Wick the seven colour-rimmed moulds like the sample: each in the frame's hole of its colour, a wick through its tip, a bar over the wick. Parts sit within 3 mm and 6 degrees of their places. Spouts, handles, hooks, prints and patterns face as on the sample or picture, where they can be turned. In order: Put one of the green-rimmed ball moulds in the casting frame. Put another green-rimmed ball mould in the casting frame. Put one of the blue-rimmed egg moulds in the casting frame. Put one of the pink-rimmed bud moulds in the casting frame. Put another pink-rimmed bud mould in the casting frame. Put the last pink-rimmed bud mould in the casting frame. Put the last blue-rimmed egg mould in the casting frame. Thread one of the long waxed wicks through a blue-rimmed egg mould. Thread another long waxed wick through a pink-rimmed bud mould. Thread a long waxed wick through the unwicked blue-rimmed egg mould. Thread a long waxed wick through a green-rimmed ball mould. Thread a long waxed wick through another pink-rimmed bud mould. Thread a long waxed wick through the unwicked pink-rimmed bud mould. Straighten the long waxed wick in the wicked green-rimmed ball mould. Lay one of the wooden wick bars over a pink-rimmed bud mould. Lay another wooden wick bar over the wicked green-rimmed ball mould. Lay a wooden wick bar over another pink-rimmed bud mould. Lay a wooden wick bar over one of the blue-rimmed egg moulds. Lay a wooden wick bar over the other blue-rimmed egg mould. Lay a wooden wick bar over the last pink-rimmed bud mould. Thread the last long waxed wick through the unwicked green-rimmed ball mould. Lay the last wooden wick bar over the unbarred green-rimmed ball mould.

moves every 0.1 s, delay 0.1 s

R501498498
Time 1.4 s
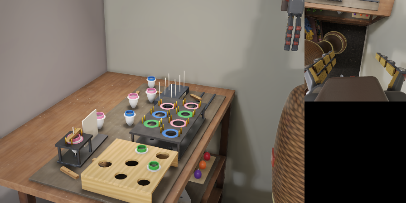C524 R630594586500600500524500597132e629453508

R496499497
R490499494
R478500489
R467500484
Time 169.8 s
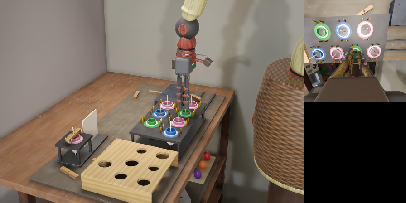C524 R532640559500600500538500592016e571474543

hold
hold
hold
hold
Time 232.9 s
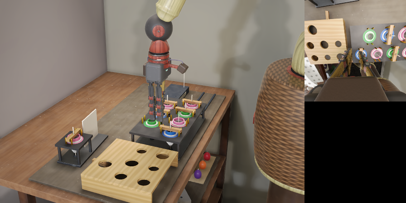C524 R505632518500600500540500592024e561474517

R445509485500504500500
R447509485500504501500
R447509484500504502500
R448512485500504502500
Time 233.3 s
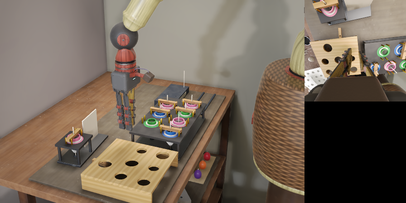C524 R482636511501600500545499589024e548485513

R450519486500504501500
R459527489499503501500
R475535494
R491535498
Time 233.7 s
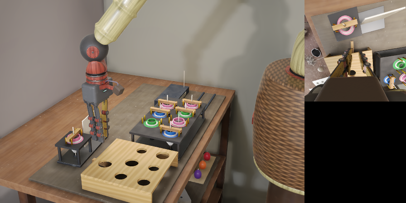C524 R461645504502600500550499587024e536501510

R500527500
R502515501
R502506501
R502502501
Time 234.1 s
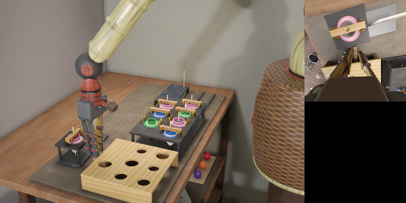C524 R458656504501600500550500586024e532510510

hold
hold
hold
hold
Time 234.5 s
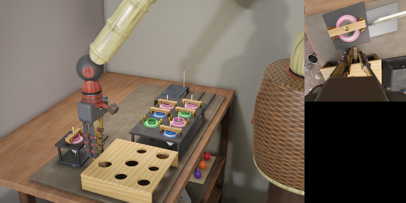C524 R458657504500600500550500586024e532511510

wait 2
R502505501
R501513501
R501517501
R500514500
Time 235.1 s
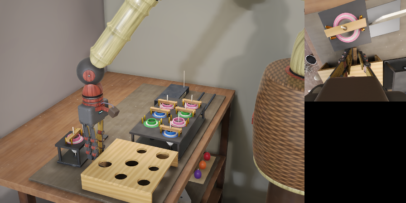C524 R458661504500600500550500587024e531513510

R502508500
hold
hold
hold
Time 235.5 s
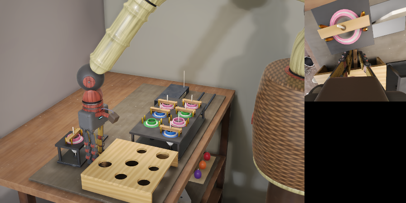C524 R458665504500600500550500587024e530516510

R501498501500499500485
hold
hold
hold
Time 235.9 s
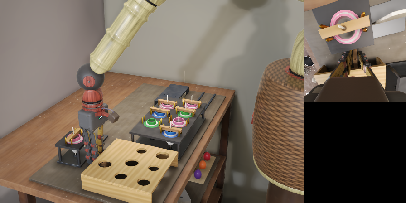C524 R458665504500600500549500587022e530516510

hold
R502498500
hold
R501498500500500500495
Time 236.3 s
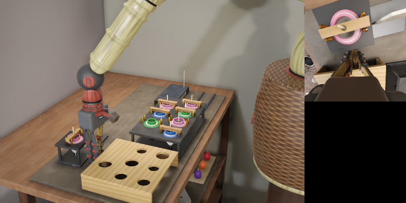C524 R458664504500600500549500587013e530516510

hold
hold
R502497501
R503494505
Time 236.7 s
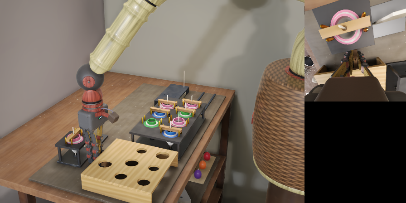C524 R458665504500600500549500587013e530517509

R504491510
R506492516
R509495520
R510498521500499500500
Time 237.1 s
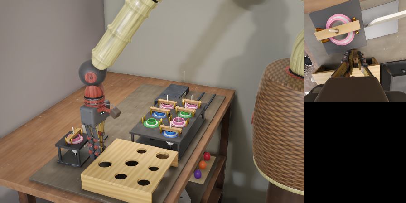C524 R460662508500600500549500587013e531514512

R510498521
R510498520
R508497518501501500500
R506498513501507500500
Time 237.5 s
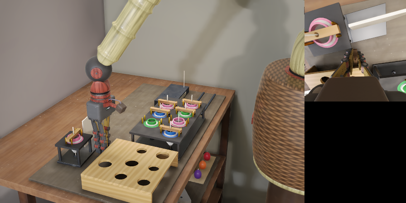C524 R463662517500600500549500587013e532512516

R504499508500512500500
R503498507500516500500
R502498507500518500500
R503498508500519500500
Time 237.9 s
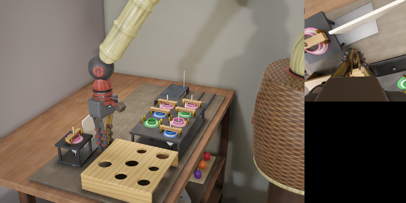C524 R464662520500600500563500577013e532511519

R503498508500520500500
R502498508500520500500
R502498507500520500500
R502498506500519500500
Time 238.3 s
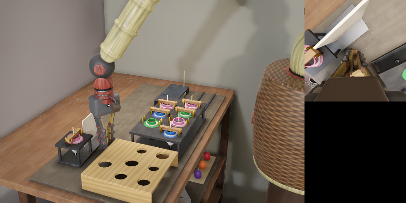C524 R464662523500600500582500557013e532511521

R502498506500519500500
R502498507500519500500
R502498507500519500500
R502498506500518501500
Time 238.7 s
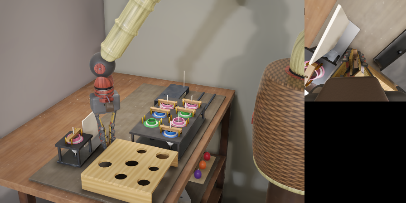C524 R465662526500600500595500533013e532511522

R503498505500517501500
R505498506500513500500
R507499508500509500500
R508502508500505500500
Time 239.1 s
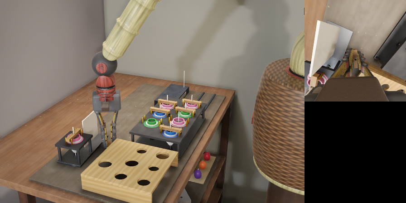C524 R466662528500600500599500512013e533511524

R508505506
R505504504501501500500
hold
hold
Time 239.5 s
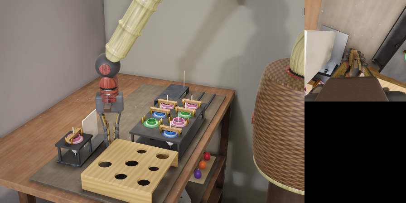C524 R468665530500600500600500508013e533511525

hold
hold
hold
hold
R501498500500500500510
R501498500500500500509
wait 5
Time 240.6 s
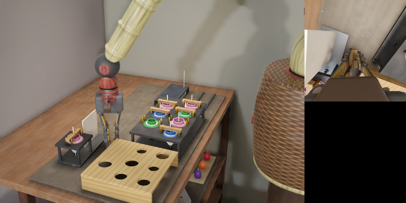C524 R468664530500600500600500508013e533512525

hold
hold
hold
hold
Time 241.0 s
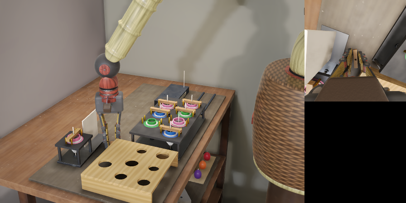C524 R468664530500600500600500508022e533512525

hold
R502498498
R503498493
R504499489
R503499488
R503498491
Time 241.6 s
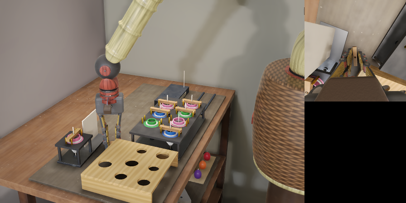C524 R468665527500600500600500508022e533511523

R502498496
hold
hold
hold
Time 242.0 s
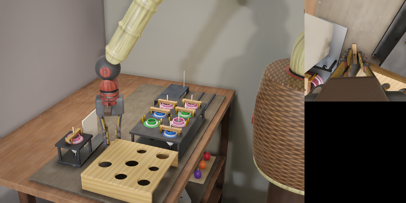C524 R468665525500600500600500508022e533511522

hold
hold
hold
R501498500500500500487
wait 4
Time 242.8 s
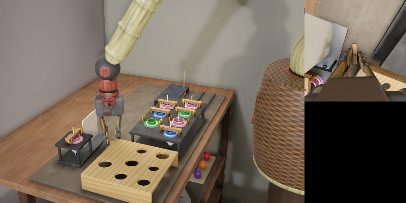C524 R468665525500600500600500508022e533511522

hold
hold
hold
R502498501499500500495
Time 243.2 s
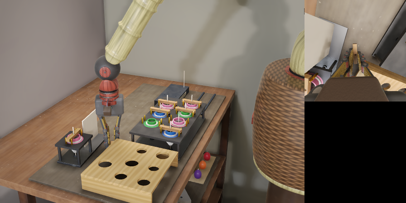C524 R468665525500600500600500508013e533511522

hold
R501495504
R500491509
R499482512
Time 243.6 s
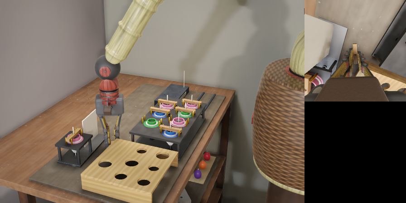C524 R468664526501600500600500508013e533511522

R499471511
R502461508501498501500
R508454504501496500500
R520455503500491500500
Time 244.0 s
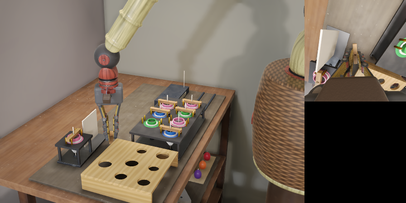C524 R468654530500600500600500509013e536503524

R530459504500486499500
R536469505500482499500
R535478505500481499500
R531485504499481499500
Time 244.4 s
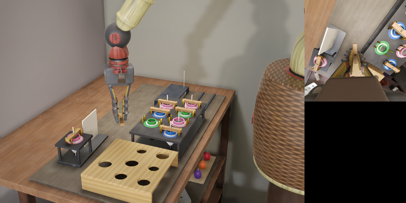C524 R478639531499600500596501526013e546488525

R528489503500481499500
R528490504500480499500
R531490504500480500500
R534490505500480500500
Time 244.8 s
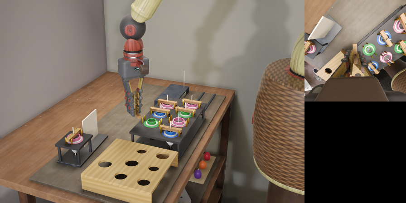C524 R489634533500600500586500552013e553480525

R535489505500481500500
R534489504500480499500
R534490504500480499500
R531491504500480499500
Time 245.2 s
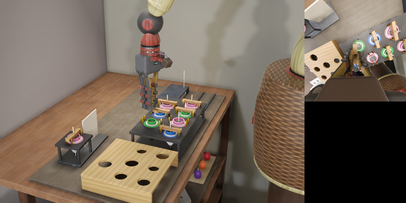C524 R503630535499600500568501573013e562473526

R529491504500481500500
R525494504500483500500
R521496503500486500500
R517500503500490499500
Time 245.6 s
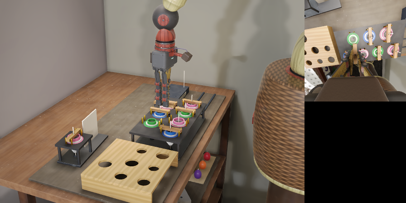C524 R514627536499600500546500589013e569468527

R513504502
R510506501
hold
R503500501
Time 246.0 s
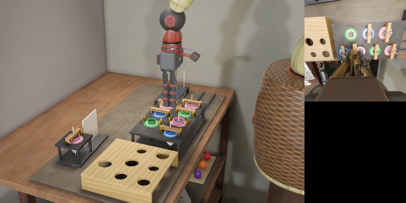C524 R519629537500600500538500593013e570468527

hold
hold
hold
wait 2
R507501503
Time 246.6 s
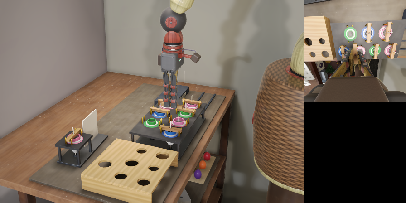C524 R520629537500600500538500593013e570468528

R514505506
R517509508
R515511508
R510513505
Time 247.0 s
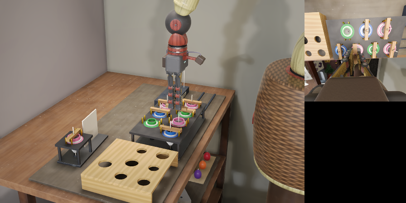C524 R524632539500600500538500593013e571468529

R505515502
R502516501
R501517501
R501516501
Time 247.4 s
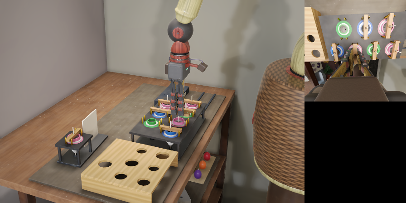C524 R526639540500600500538500593013e567473531

R502513500
R502507500
hold
hold
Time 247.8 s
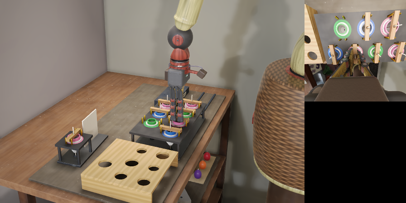C524 R526644540500600500538500593013e564477532

R502500501500500500511
hold
hold
hold
R501499500
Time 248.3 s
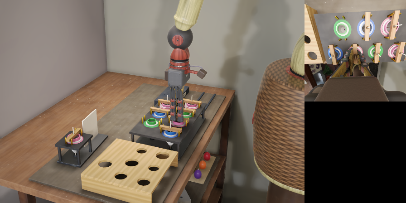C524 R526644540500600500538500593014e564477532

hold
hold
hold
R501494501
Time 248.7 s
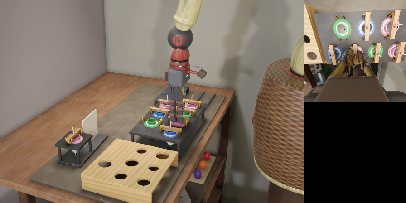C524 R526644540500600500538500593024e564477532

R501487501
R502477505
R503468511
R504468525
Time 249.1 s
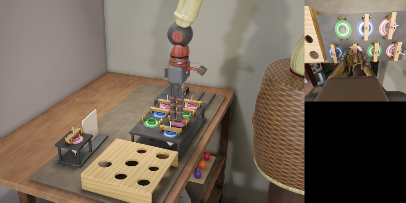C524 R526640541500600500538500593024e567474531

R505479543
R507492555
R506498560
R506499561
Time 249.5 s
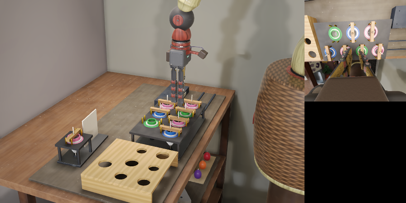C524 R527631555500600500538500593024e573469538

R507499560
R508498559
R508498559
R507499560
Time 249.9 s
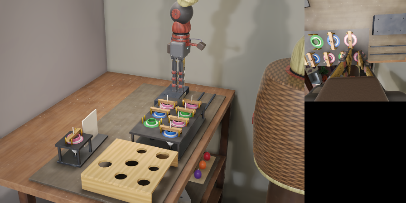C524 R529631580500600499538501593024e575471551

R506500560
R506500560
R506498560
R507499559
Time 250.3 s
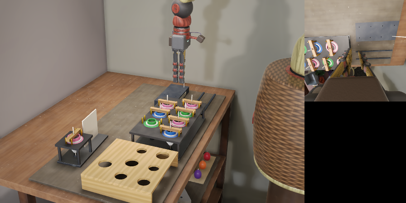C524 R531631604500600499538501593024e577476564

R506498559
R506499558
R506498558
R506500554
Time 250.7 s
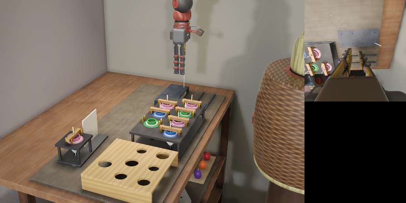C524 R533631629500600499538501593024e579482577

R505502548501500501500
R504505535
R503508520
R501507508
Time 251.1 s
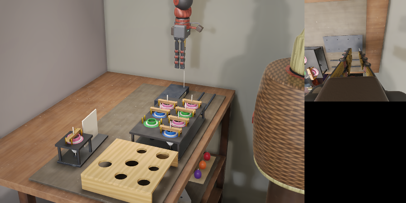C524 R535633649500600499538501592024e580490587

hold
hold
hold
R501499499
